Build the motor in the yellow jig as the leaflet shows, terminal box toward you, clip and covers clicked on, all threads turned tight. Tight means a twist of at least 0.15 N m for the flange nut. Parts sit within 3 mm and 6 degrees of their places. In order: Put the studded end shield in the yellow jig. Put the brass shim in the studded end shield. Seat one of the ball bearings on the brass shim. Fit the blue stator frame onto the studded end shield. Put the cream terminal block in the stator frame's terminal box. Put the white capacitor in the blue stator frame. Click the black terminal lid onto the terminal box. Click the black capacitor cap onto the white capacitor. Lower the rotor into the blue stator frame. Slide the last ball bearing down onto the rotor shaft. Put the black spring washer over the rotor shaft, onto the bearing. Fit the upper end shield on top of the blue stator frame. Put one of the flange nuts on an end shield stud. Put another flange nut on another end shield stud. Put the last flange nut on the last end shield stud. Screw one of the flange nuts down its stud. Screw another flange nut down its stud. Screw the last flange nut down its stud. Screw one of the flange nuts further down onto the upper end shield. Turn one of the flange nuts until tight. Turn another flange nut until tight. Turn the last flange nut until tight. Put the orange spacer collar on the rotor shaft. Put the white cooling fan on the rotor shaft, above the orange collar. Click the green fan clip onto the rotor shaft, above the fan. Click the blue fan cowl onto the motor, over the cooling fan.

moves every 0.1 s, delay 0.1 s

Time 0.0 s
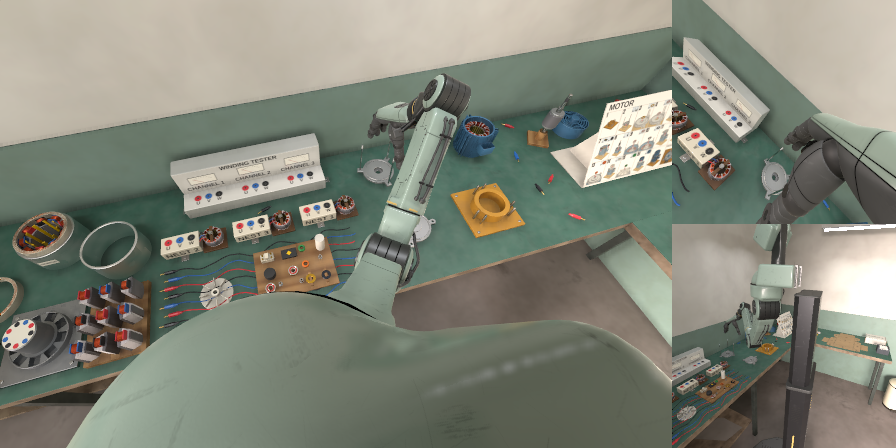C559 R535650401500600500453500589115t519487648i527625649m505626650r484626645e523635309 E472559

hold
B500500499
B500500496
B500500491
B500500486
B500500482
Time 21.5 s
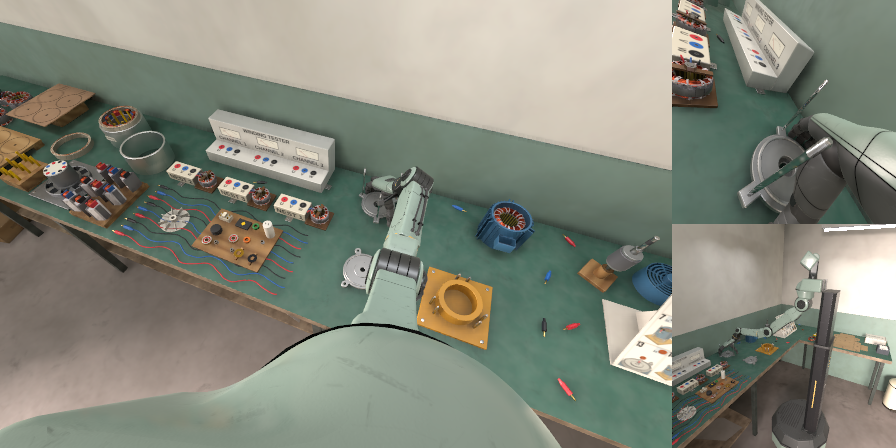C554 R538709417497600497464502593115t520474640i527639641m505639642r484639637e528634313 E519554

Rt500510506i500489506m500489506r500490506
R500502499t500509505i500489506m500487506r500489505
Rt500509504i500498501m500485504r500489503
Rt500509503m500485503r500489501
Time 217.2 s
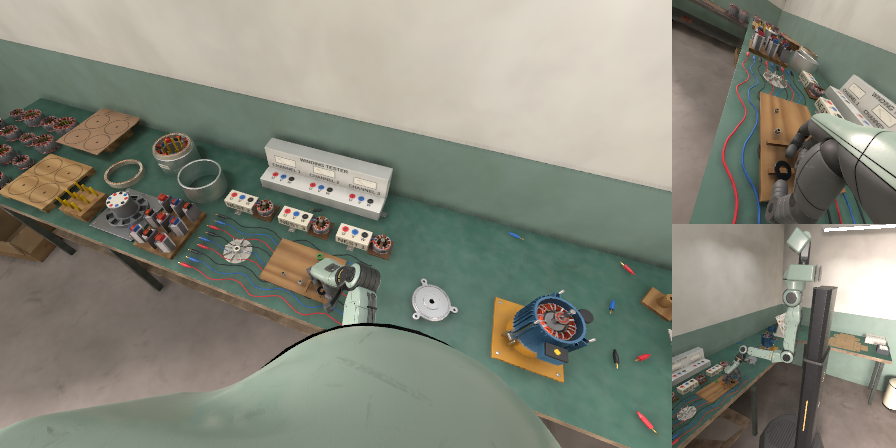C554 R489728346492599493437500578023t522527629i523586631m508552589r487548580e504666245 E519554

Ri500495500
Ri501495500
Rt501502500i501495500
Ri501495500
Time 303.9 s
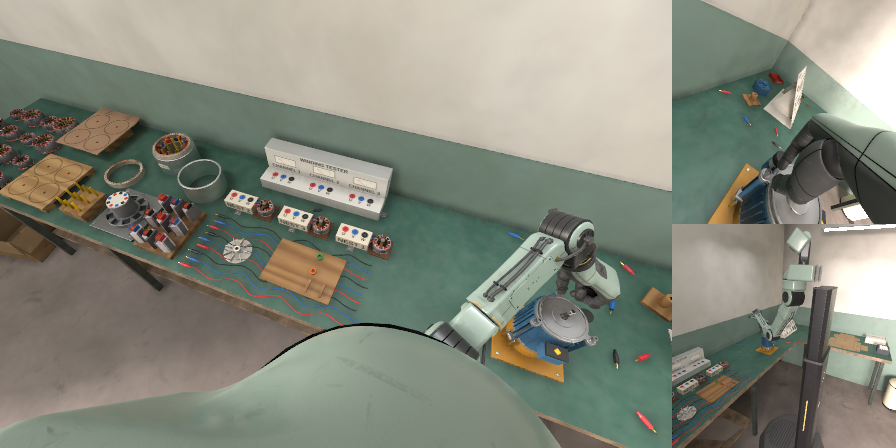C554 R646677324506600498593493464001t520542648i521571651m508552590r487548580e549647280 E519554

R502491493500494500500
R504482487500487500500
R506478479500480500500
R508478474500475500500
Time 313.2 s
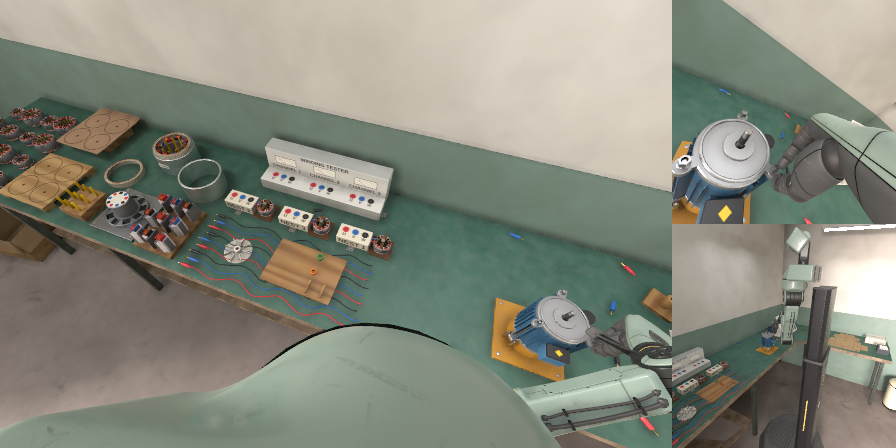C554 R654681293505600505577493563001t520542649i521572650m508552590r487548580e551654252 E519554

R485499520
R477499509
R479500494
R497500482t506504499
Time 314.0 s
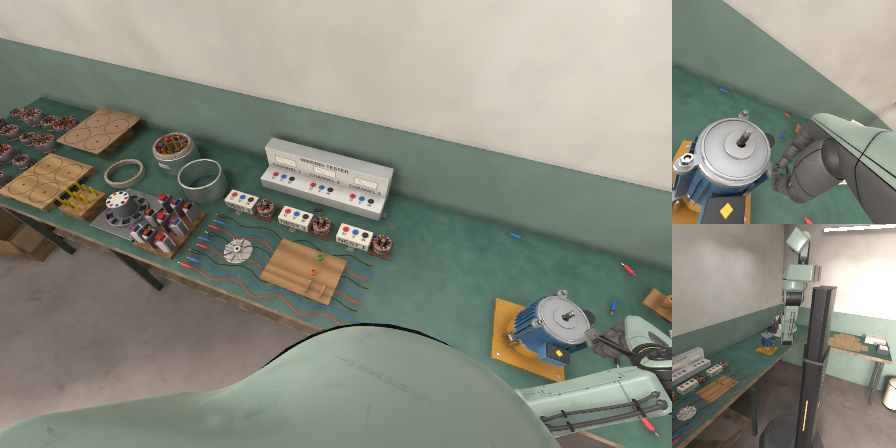C554 R653681292505600505577493563001t520542648i521572651m508552590r487548580e550654251 E519554

hold
R499499503
hold
R506500504
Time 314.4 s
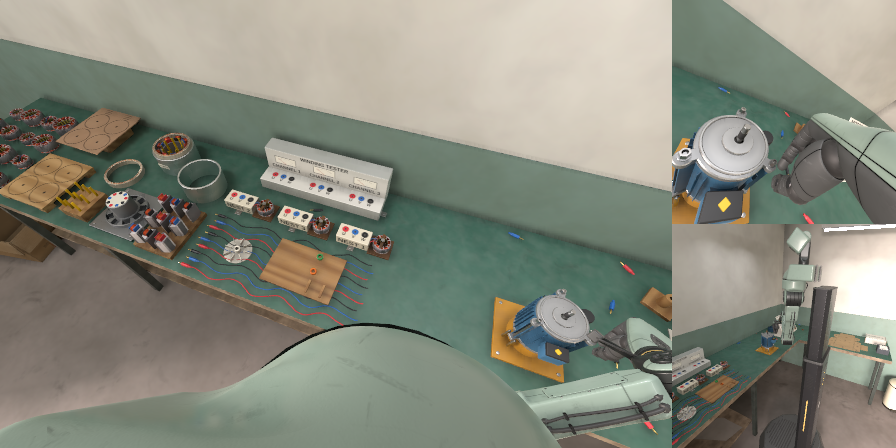C554 R653681291505600505577493563001t520541648i521571650m508552590r487548580e550654251 E519554

R512500511
R508500518
R493500522
R482500514
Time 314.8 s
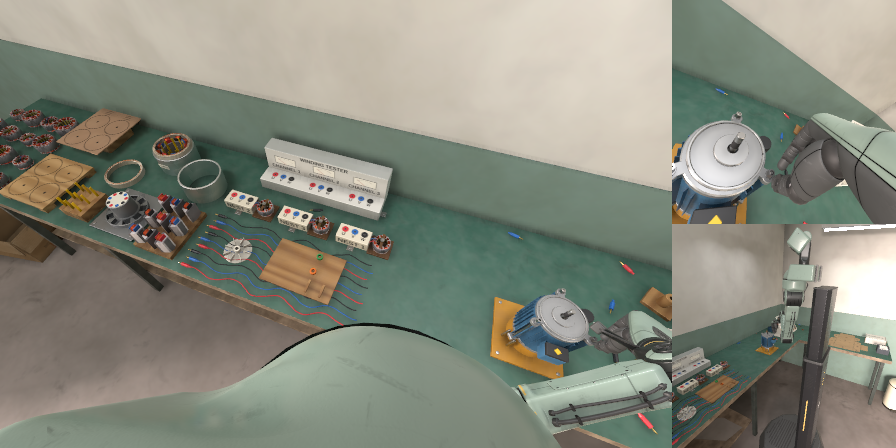C554 R656681296505600505577493563002t519540649i521570650m508552590r487548580e553652254 E519554

R477500500t507505500
R487500487t507508499
R506500479t502503500
R519500485t500501500
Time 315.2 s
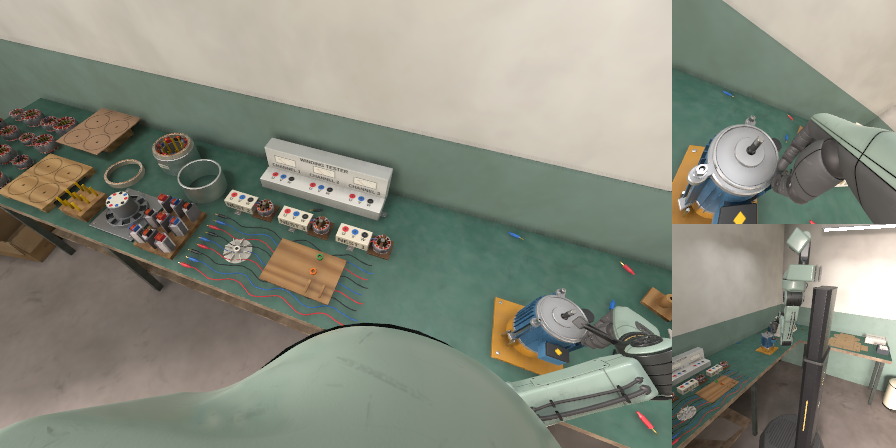C554 R650681296506600505577493563001t520542649i521571650m508552590r487548580e548655252 E519554

R524501497t499499500
R512501511
R493499521
R480499516
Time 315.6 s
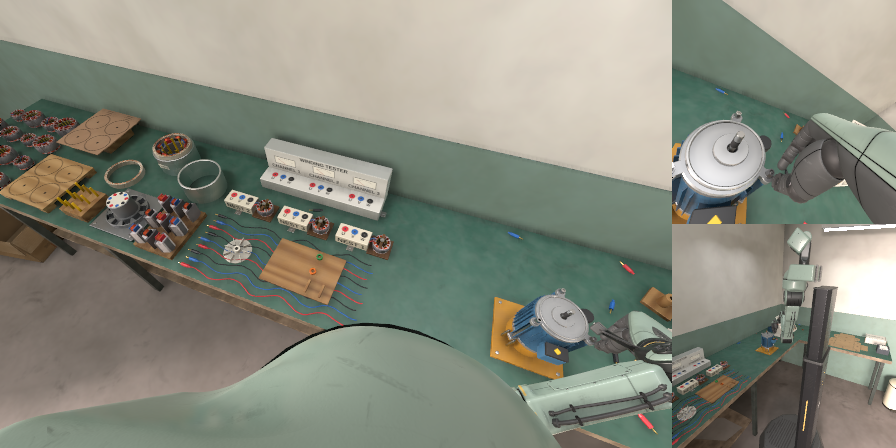C554 R656681296505600505577493563000t519542649i521571650m508552590r487548580e552652254 E519554

R477499501t506503500
R488500487t508506499
R507501478t502502500
R519500485
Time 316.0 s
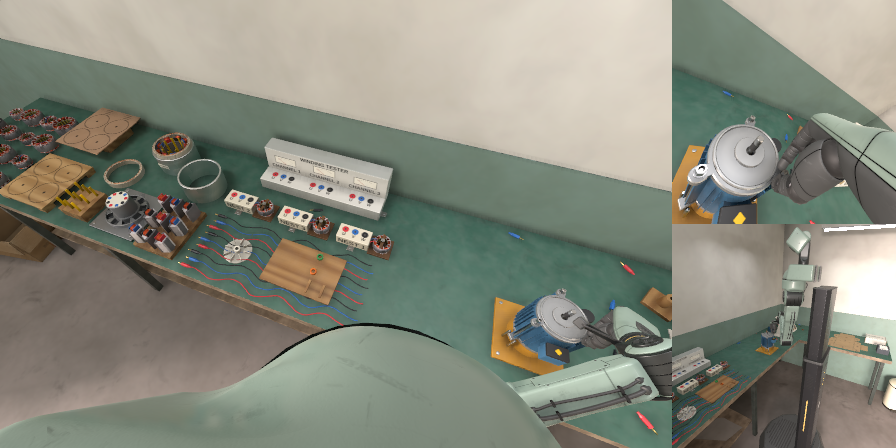C554 R650681296506600505577493563001t520542649i521571650m508552590r487548580e548655252 E519554

R523500498t499500500
R511500513
R493500521
R480499515
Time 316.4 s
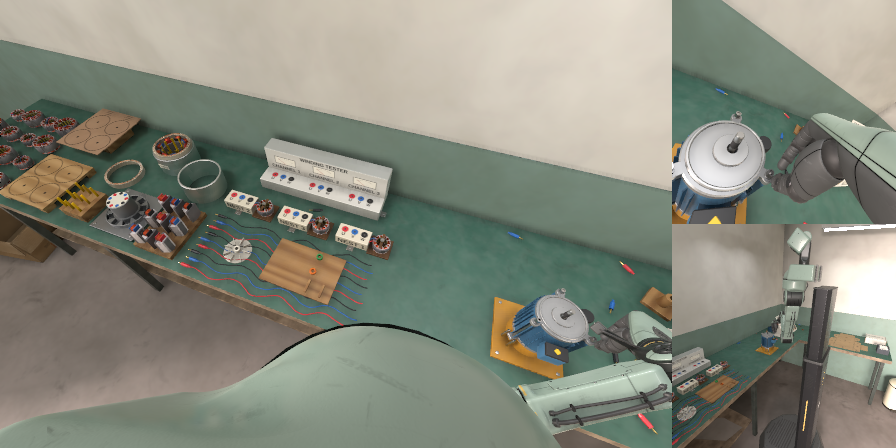C554 R656681296505600505577493563001t519542649i521571650m508552590r487548580e552652254 E519554

R477499501t507503500
R488500487t507506499
R506501479t502502500
R517501482t500501500
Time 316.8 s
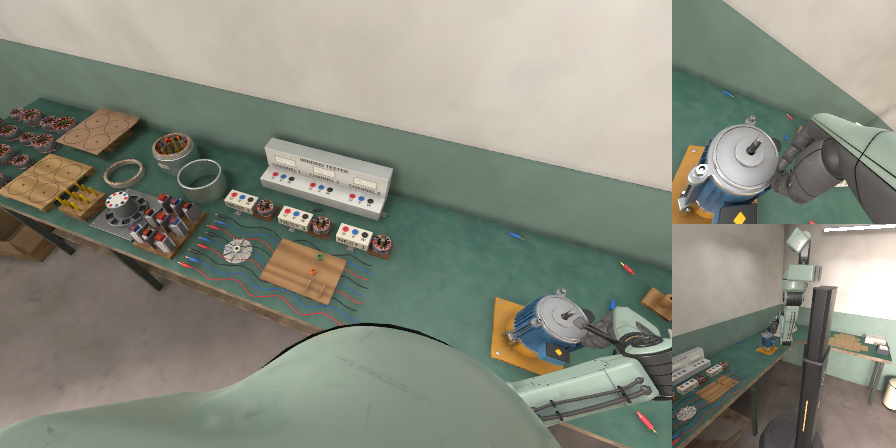C554 R650681296506600505577493563001t520542649i521572651m508552590r487548580e548655252 E519554

R517502491t499500500
R510498501
R504492503
R499490503
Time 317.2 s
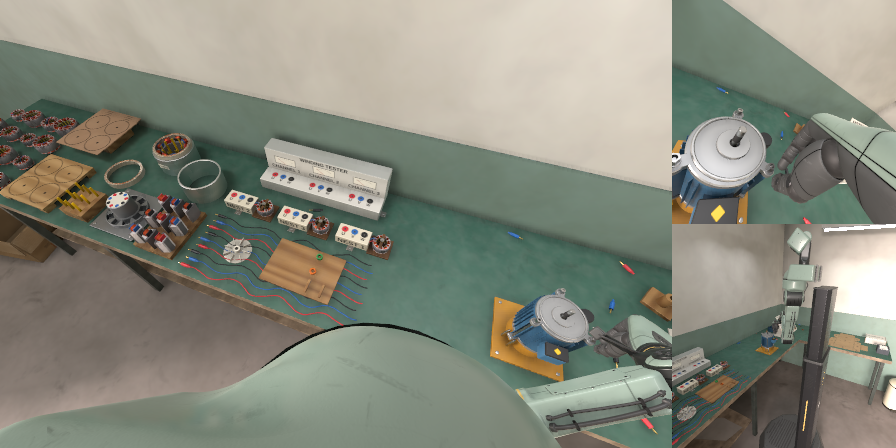C554 R655681293505600505577493563000t520542649i521571650m508552590r487548580e551653253 E519554

R497490502
R498492500
hold
hold
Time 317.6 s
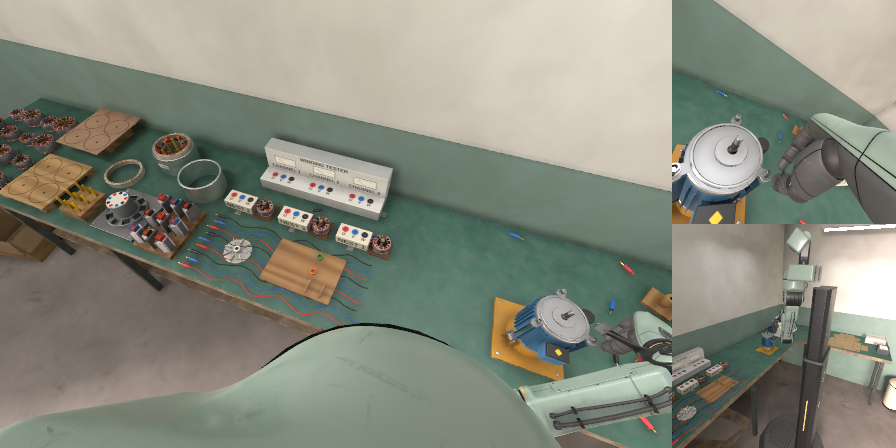C554 R655677293505600505577493563000t520542649i521571650m508552590r487548580e553653252 E519554

hold
hold
R493493503500494500500
R485487505500487500500
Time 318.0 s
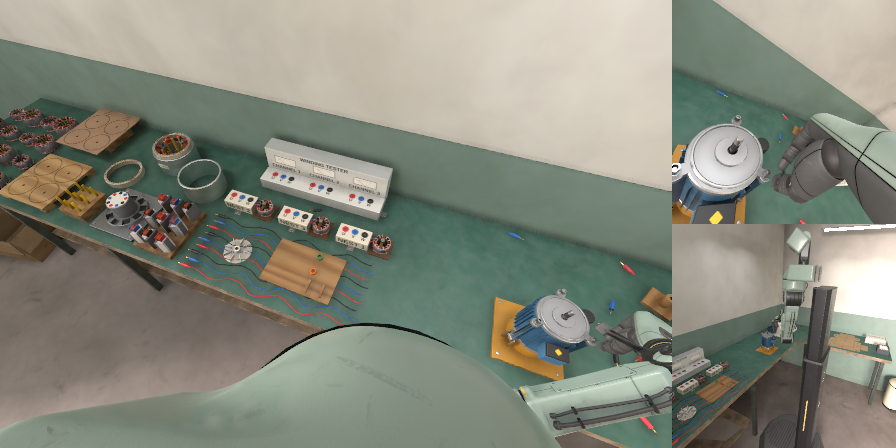C554 R655677293505600505577493563000t520542649i521571650m508552590r487548580e553653252 E519554

R477486508500480500500
R471488511500475500500
R468491512500472501500
R468494512500471501500
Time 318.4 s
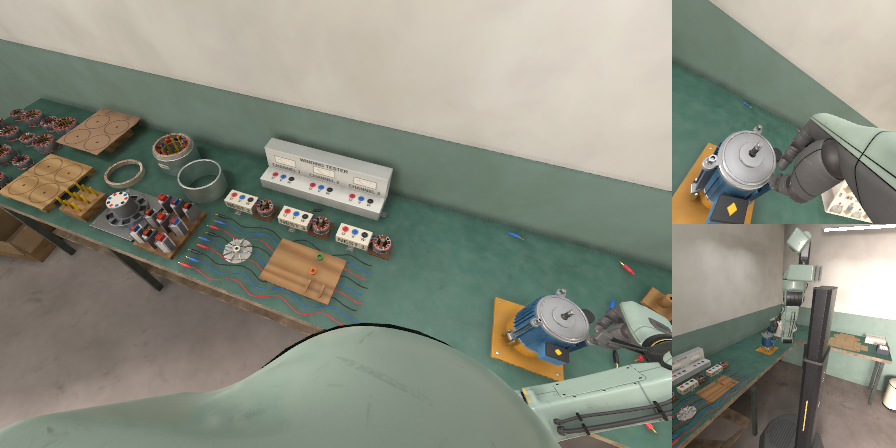C554 R645671297505600506557493582000t520542649i521570650m508552590r487548580e553653252 E519554

R469500511500472501500
R468505511500472501500
R467509512500472501500
R469512512500473501500
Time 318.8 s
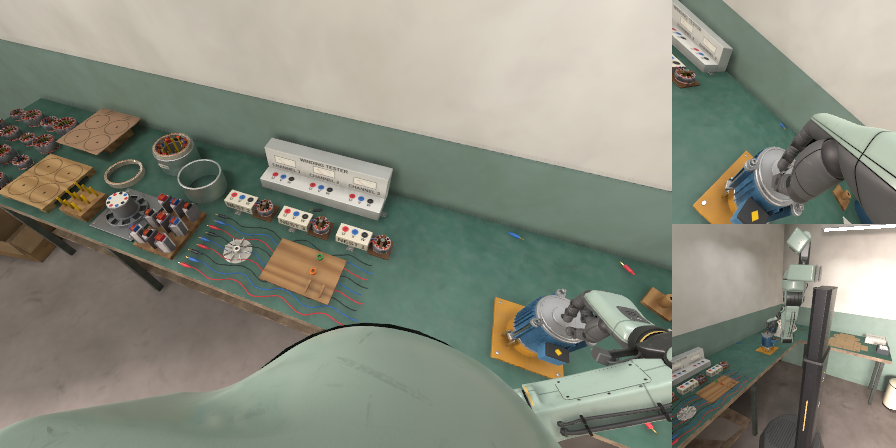C554 R631671302502600506518493598000t520542649i521570650m508552590r487548580e553652253 E519554

R476514509500479501500
R484514506500486501500
R492514503500493501500
R497513501
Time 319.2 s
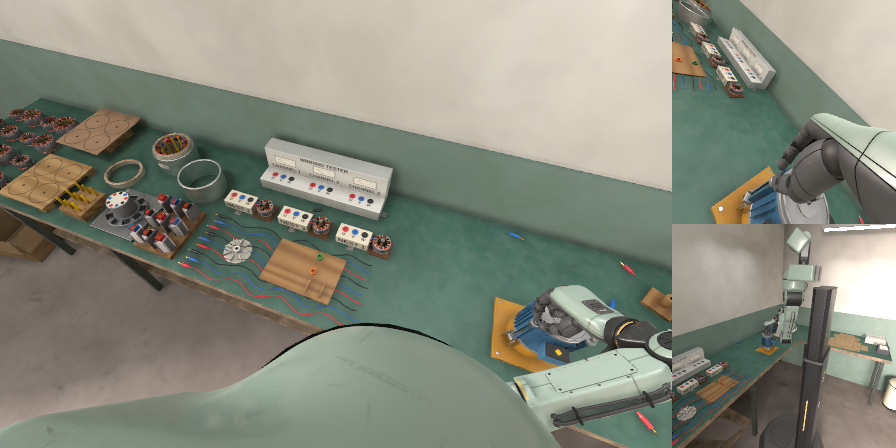C554 R621677306500600506486494599000t520542649i521570650m508552590r487548580e552653254 E519554

R499508500
hold
hold
R502500494
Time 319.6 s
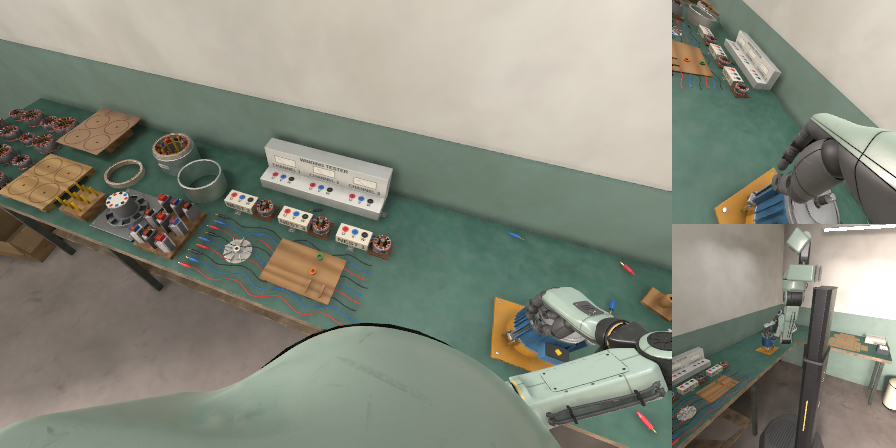C554 R620680306499600506484493599000t520542649i521570650m508552590r487548580e551653254 E519554

R505500490501499500500
R515500496
R523500505
R517499516
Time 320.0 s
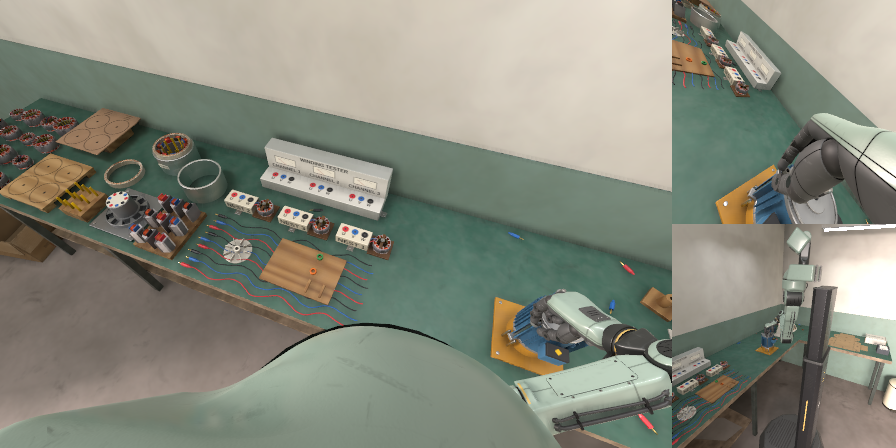C554 R622681304498600507483492598000t520542649i522570650m508552590r487548580e554652254 E519554

R505500520
R487501511
R476499498t500501500
R481499486t503504499
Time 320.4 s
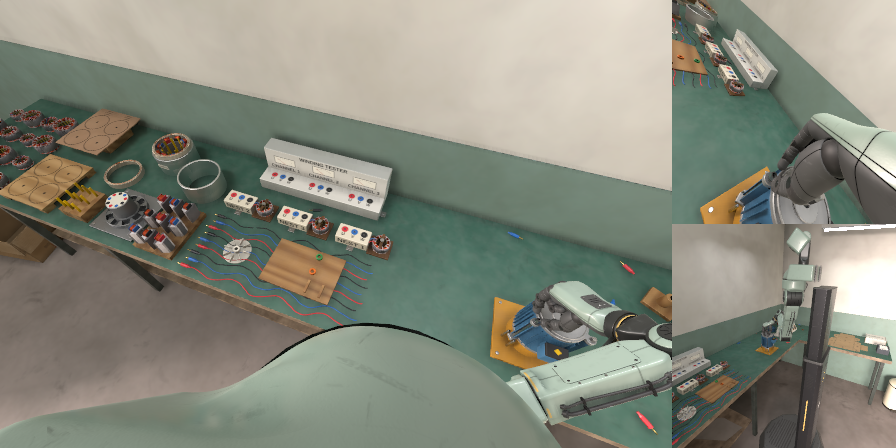C554 R624680310499600507483493598004t516538649i521571650m508552590r487548580e554651256 E519554

R496500481t507508499
R515501489t502503499
R525502502
R518500515t499499500i500499500
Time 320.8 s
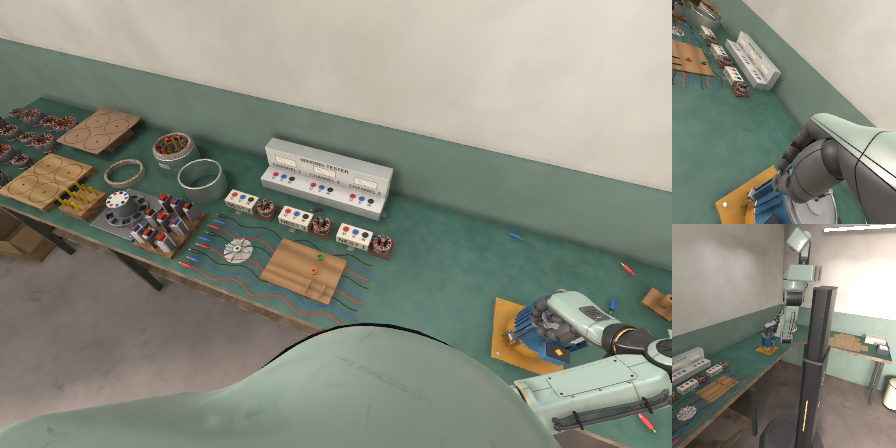C554 R623680304499600508483492598000t520543648i521571650m508552590r487548580e554652254 E519554

R502499520499501500500
R483499511
R475499498
R482501486t504505500
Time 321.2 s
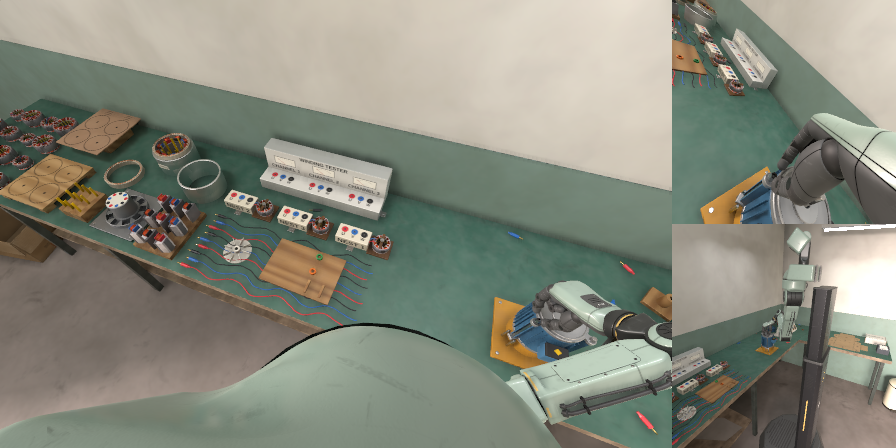C554 R624680310499600507484493598005t515537649i521571650m508552590r487548580e555651256 E519554

R498501480t507508499
R516500488t502503500
R524501502
R518500515t499499500
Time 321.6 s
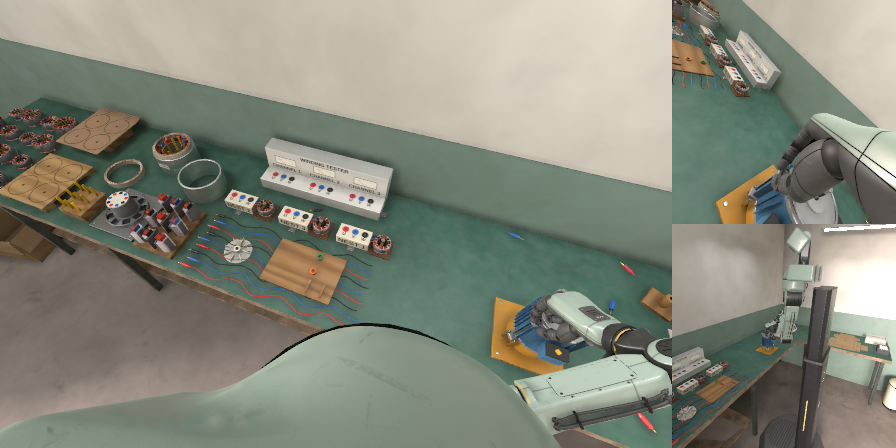C554 R623680304498600507484493598000t520542649i522571651m508552590r487548580e554652254 E519554

R504500520i500494498
R485500511
R475499497
R481500486t504505499i500501500
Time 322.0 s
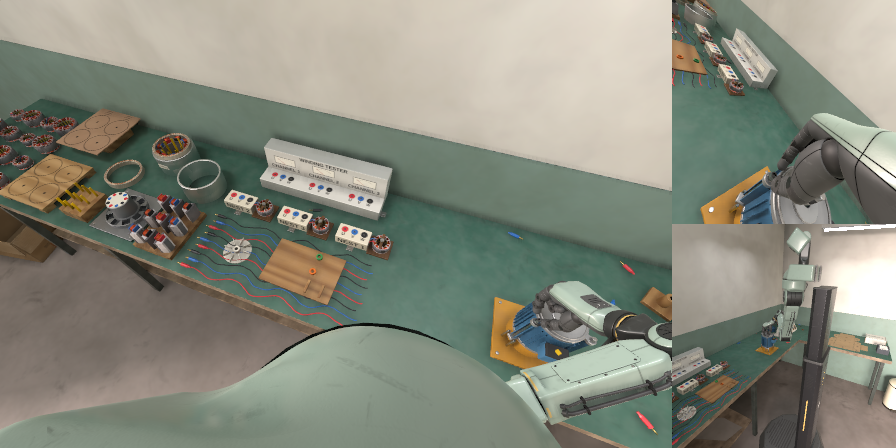C554 R624681310499600507484493598004t516538649i522570650m508552590r487548580e555651256 E519554

R497500482t506508499
R516500489t502503499
R525501502t500501500
R517501515t499499500
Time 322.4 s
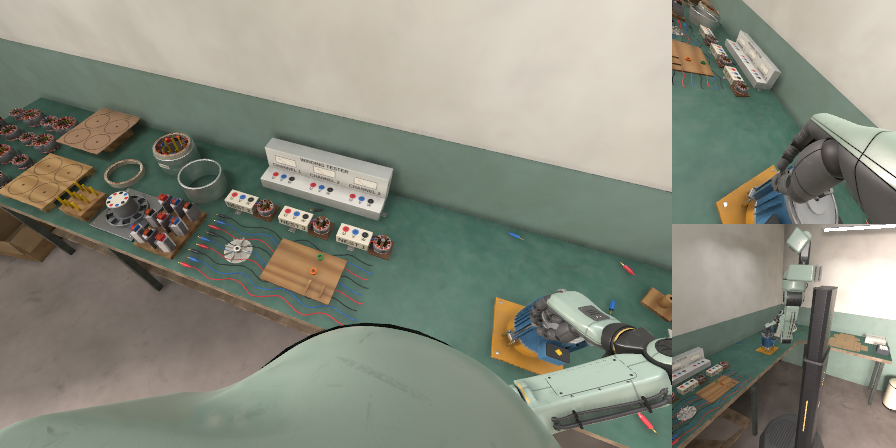C554 R623680304499600507484493598000t520543649i522571650m508552590r487548580e554652254 E519554

R503500520i499494499
R485500511i500498500
R475499498
R482500486t504505499
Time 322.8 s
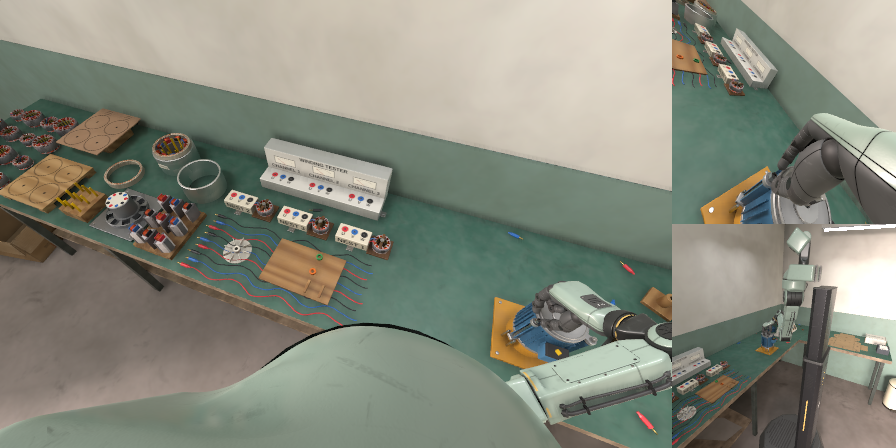C554 R624681310499600507484493598005t515537649i521571650m508552590r487548580e555651256 E519554

R497500481t507508499
R515500489t502503500
R525501502
R518500514t499499500
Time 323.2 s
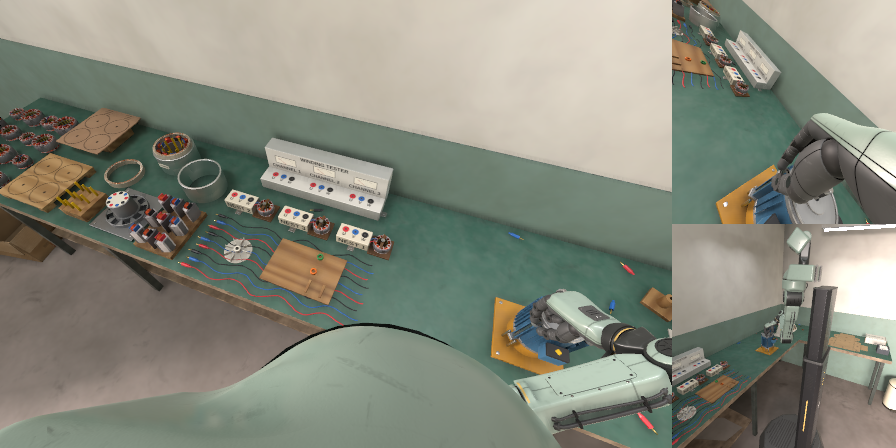C554 R623680304499600507484493598000t520543648i522571651m508552590r487548580e554652254 E519554

R502500519
R484500511
R475499498
R482500486
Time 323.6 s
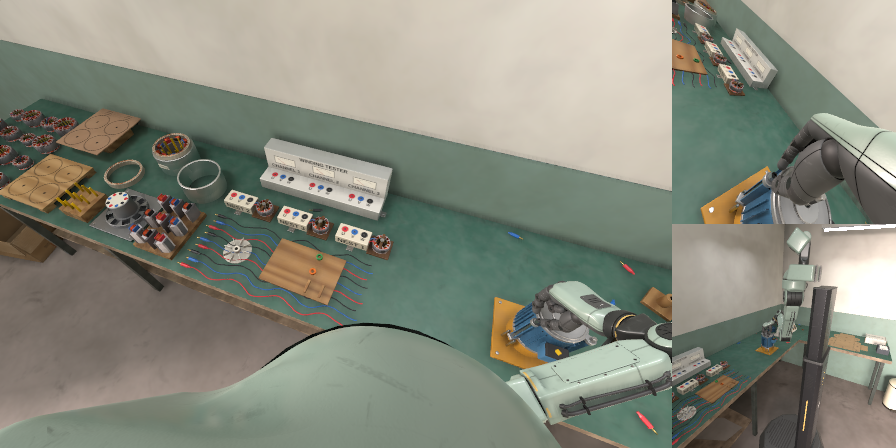C554 R624681310499600507484493598004t515538649i522571650m508552590r487548580e555651256 E519554

R497501481t507508499
R515501489t502503500
R525501502
R518499515t499499500
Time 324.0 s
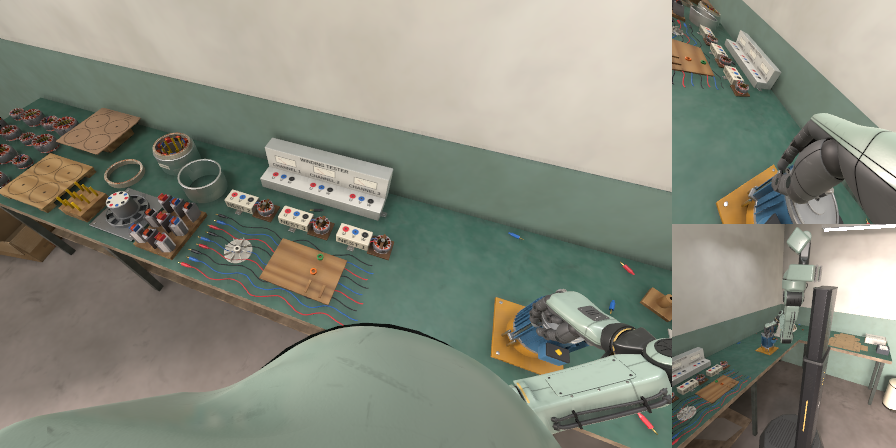C554 R623681304499600507484493598000t520542649i522571651m508552590r487548580e554652254 E519554

R502499519
R484500511
R475499498
R482500486t505504500
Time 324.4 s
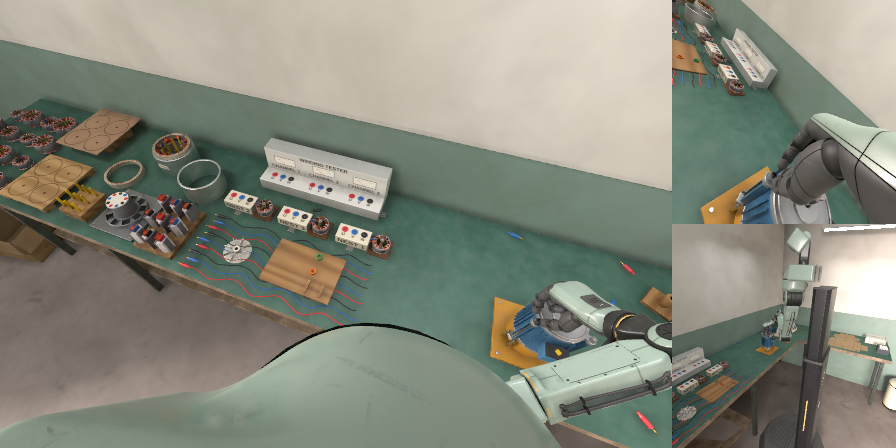C554 R624681310499600507484493598004t515538649i522571650m508552590r487548580e555651256 E519554

R497501481t508508499
R515501489t502503500
R525501502
R517499514
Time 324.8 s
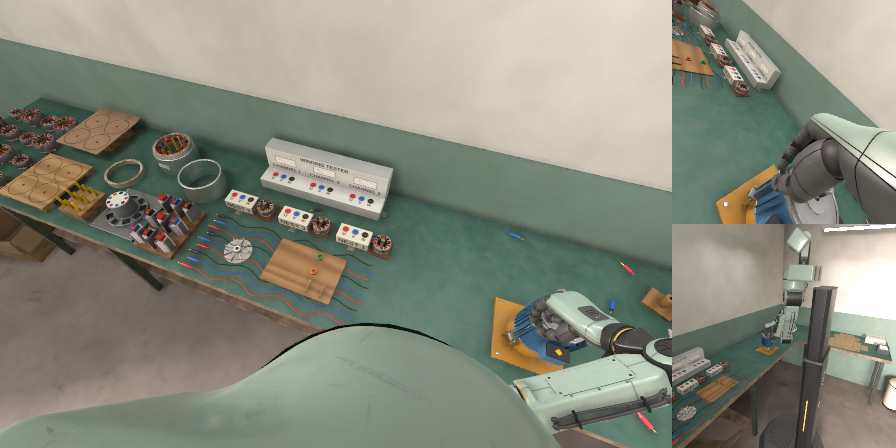C554 R623681305499600507484493598001t521542649i522572651m508552590r487548580e554652254 E519554

R502499519
R484500511
R475500498
R482501487t504505499
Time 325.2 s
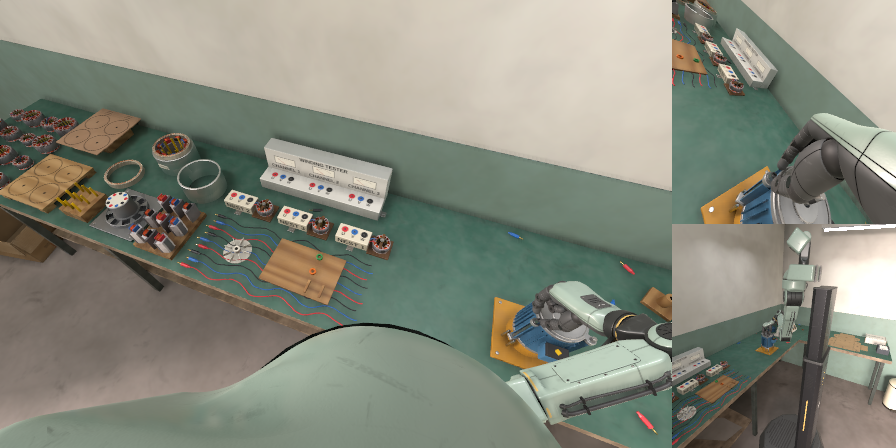C554 R624681310499600507484493598004t516538650i522571650m508552590r487548580e555651256 E519554

R497501481t506507498
R515500488t502502499
R525500502t500499500
R518500515
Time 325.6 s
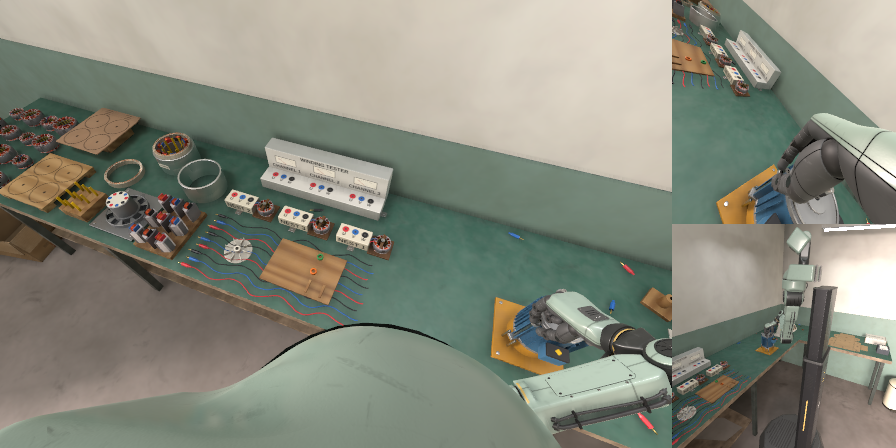C554 R623681304499600507484493598000t520543648i522571650m508552590r487548580e554652254 E519554

R503500520t499499500
R484500511
R475500498
R482500486t505505500
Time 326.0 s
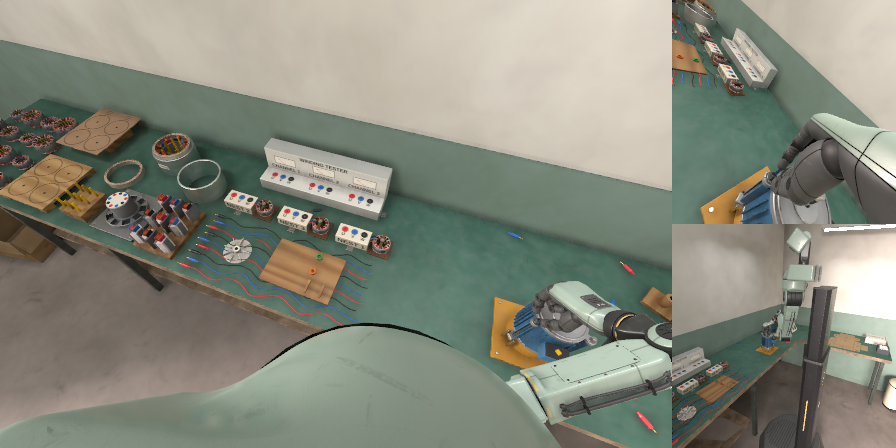C554 R624681310499600507484493598005t515538649i522571650m508552590r487548580e555651256 E519554

R497500481t507508499
R515501489t502503500
R524501502
R517500515t499499500
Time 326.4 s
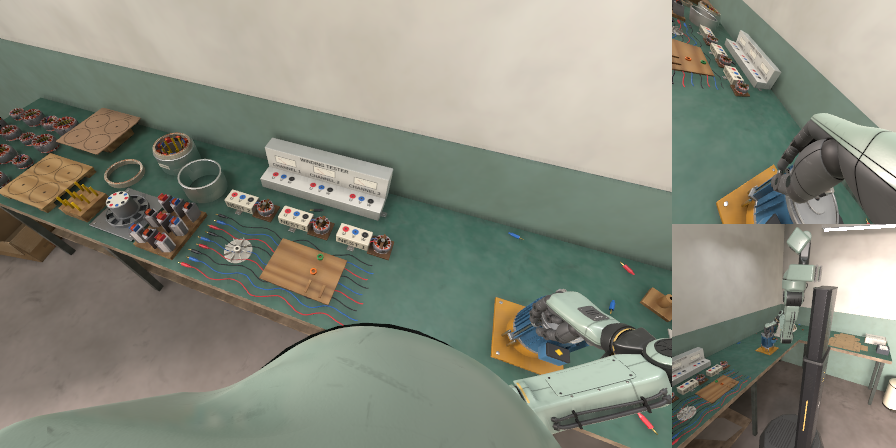C554 R623681304499600507484493598000t521543649i522572651m508552590r487548580e554652254 E519554

R503500520
R485500511
R475500498
R482500487t503505499
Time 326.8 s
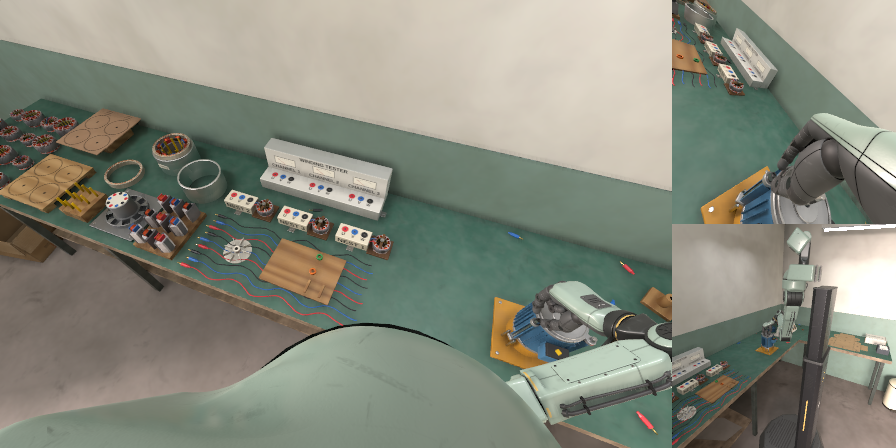C554 R624681310499600507484493598005t516537649i522571650m508552590r487548580e555651256 E519554

R497501481t505508499
R515501488
R524501502t501500500
R517499515t499499500
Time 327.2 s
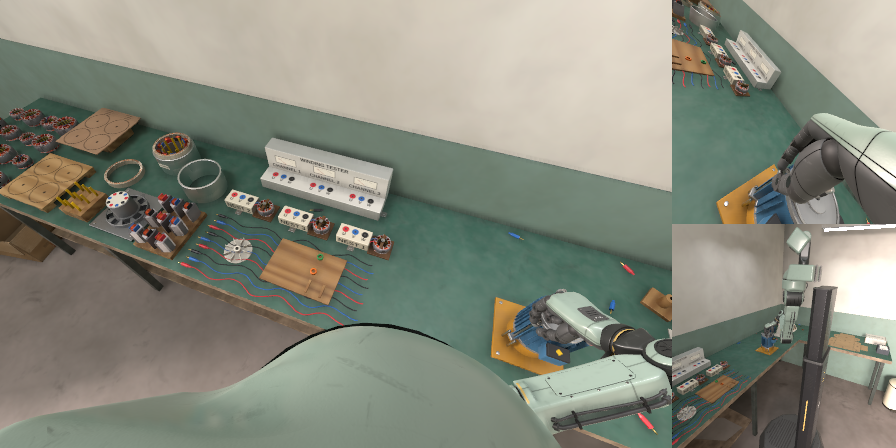C554 R623681304499600507484493598000t520543649i522571650m508552590r487548580e554652254 E519554

R504500520t499499500
R486501511
R475500499
R478500498
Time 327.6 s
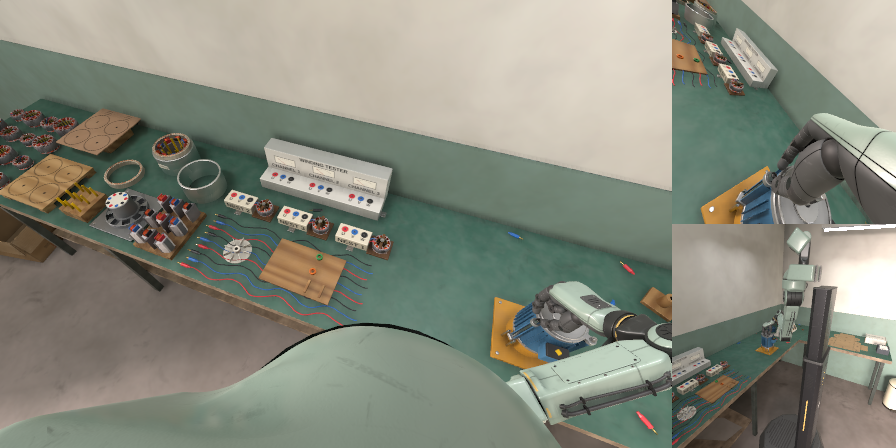C554 R624681310499600507484493598004t516538649i522571650m508552590r487548580e555651256 E519554

Rt506508499
Rt502504500
Rt501501500
Rt500499500
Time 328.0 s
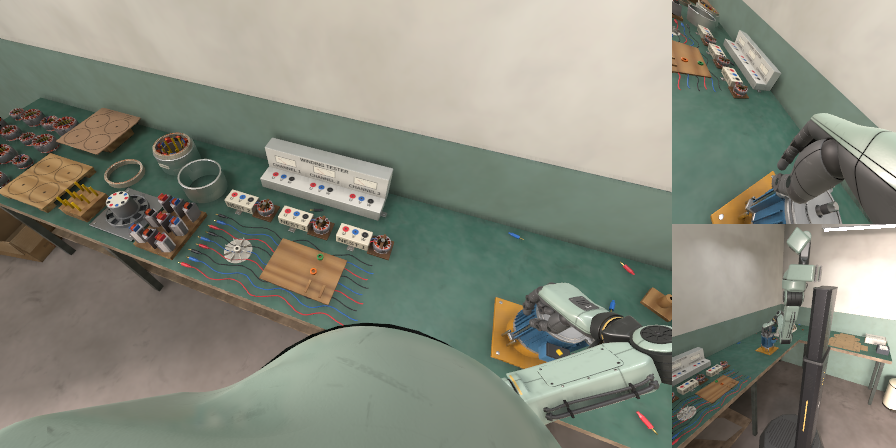C554 R619681309499600507484493598000t520543649i522571650m508552590r487548580e552653255 E519554

hold
hold
R499500500
hold
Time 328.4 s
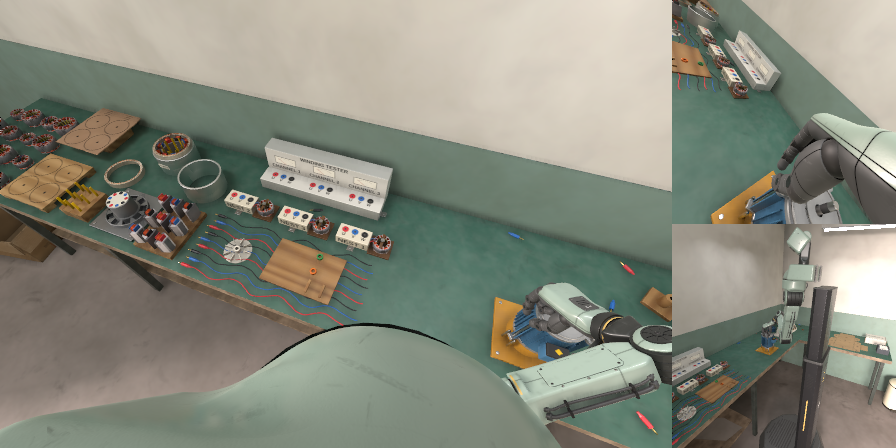C554 R619681309499600507484493598000t520542649i522571650m508552590r487548580e551653255 E519554

hold
hold
hold
R502500489
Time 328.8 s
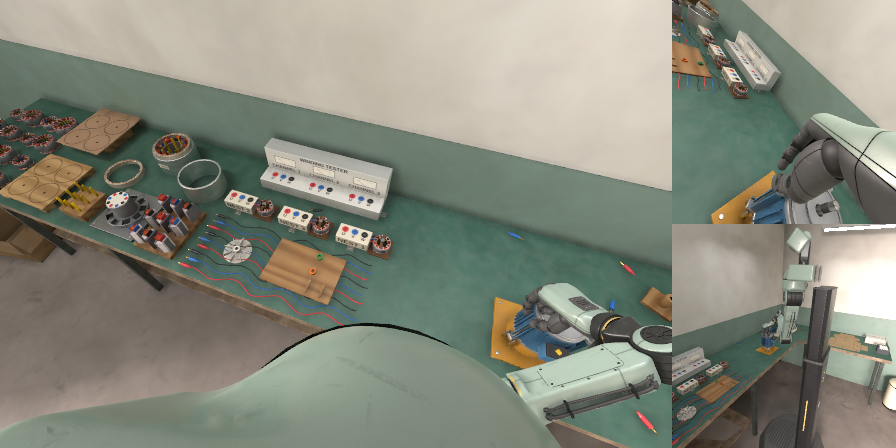C554 R619681309499600507484493598001t520542649i522571650m508552590r487548580e551653255 E519554

R507500480
R517500487
R524500502
R516499515
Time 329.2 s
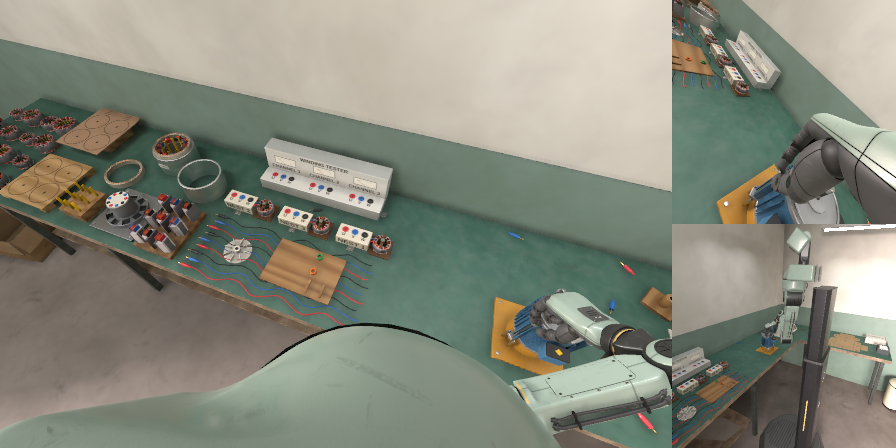C554 R622681304498600507484493598001t520542649i522571651m508552590r487548580e554652254 E519554

R504500520
R486501512
R476500498
R482501486t504505499
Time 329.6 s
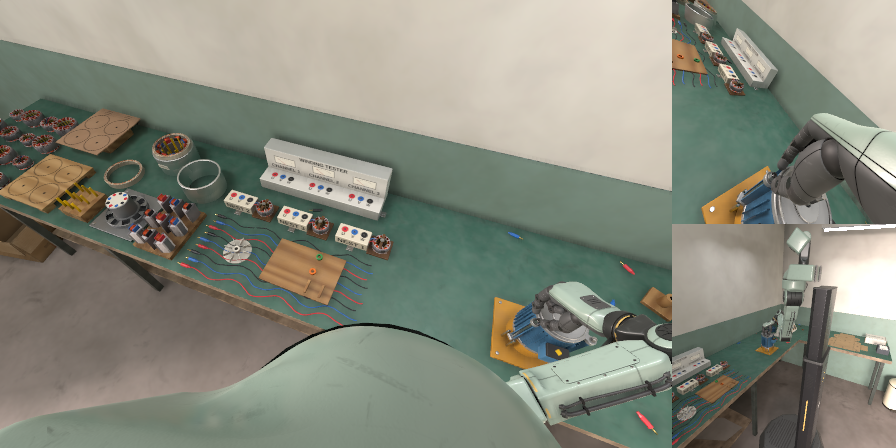C554 R623681310499600507484493598005t516537649i522571650m508552590r487548580e554651256 E519554

R497500481t505507499
R515501489t501502500
R525501502
R517500515
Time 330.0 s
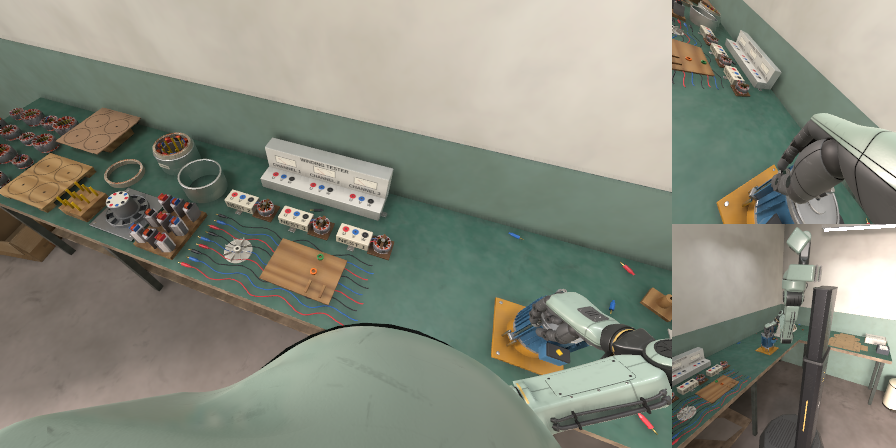C554 R623681304499600507484493598000t520542649i522571650m508552590r487548580e554652253 E519554

R504500520
R485500511
R476500498t498502499
R482501488t503506499
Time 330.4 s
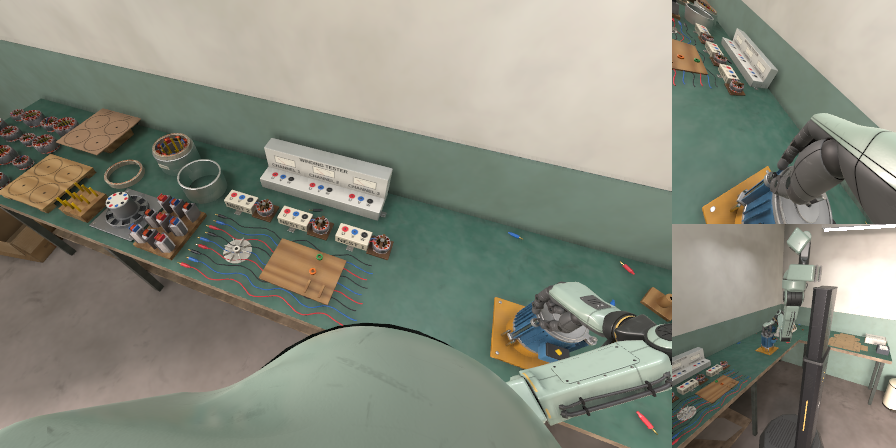C554 R624681310499600507484493598005t517537650i522571650m508552590r487548580e554651256 E519554

R497501482t503507498
R516501488t501502500
R525501502
R516500515
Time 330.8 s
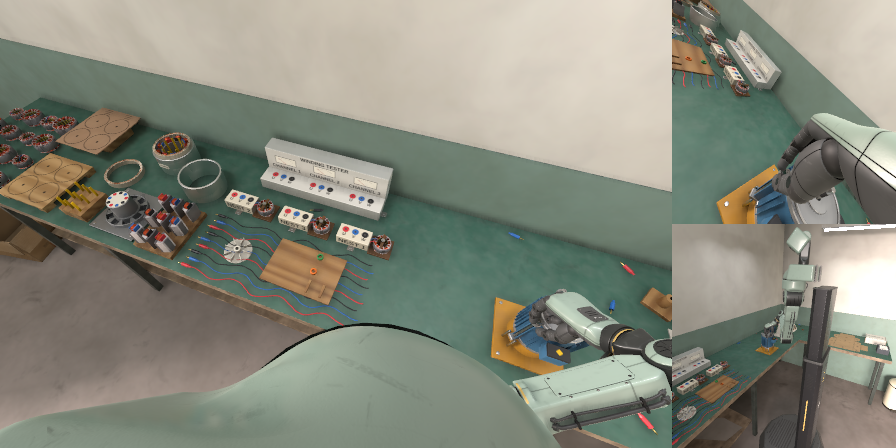C554 R623681304499600507484493598000t520543648i522571651m508552590r487548580e554652253 E519554

R503499520
R485500511t499500500
R475501499
R482501487t503506498
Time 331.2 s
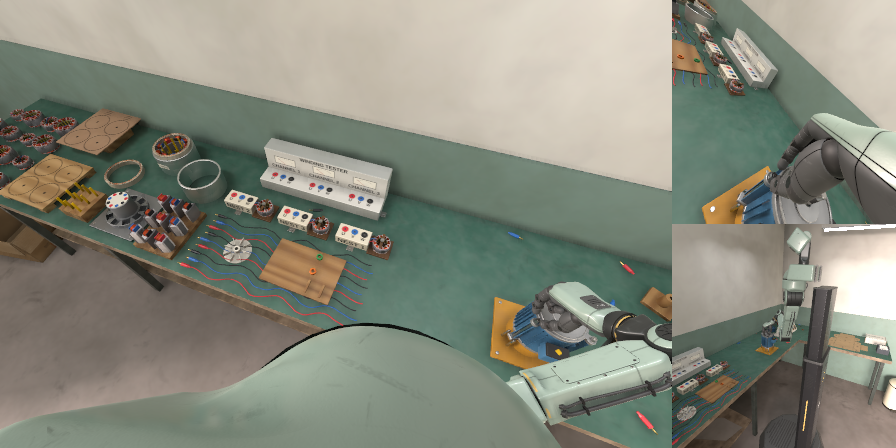C554 R624681310499600507484493598005t517537650i522571650m508552590r487548580e555651256 E519554

R498500481t504507498
R516500489t501502499
R524501502t500499500
R517500515
